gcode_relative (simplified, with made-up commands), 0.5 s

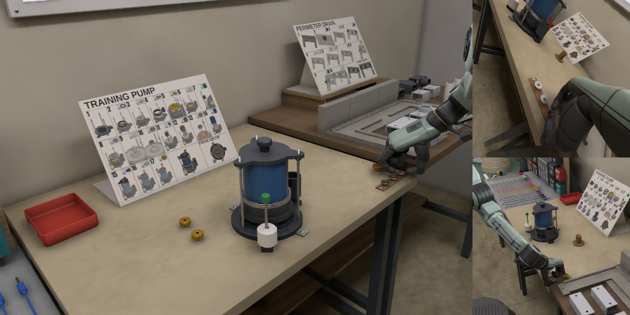R 485 -392 8, 13 -7 -99, 72 69 4, 14, tips 22 33 129, 23 79 131, 8 53 90, -13 48 80. Base. Camera -97 508 516, 78 -48 -40, -54 -84 -6

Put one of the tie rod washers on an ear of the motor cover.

G91 G1 X0.0 Y0.0 Z0.0 A0.0 B0.0 C0.0 S3.9
M100 (thumb) 0.1 3.5 0.1
M100 (index) 1.3 -7.5 0.2
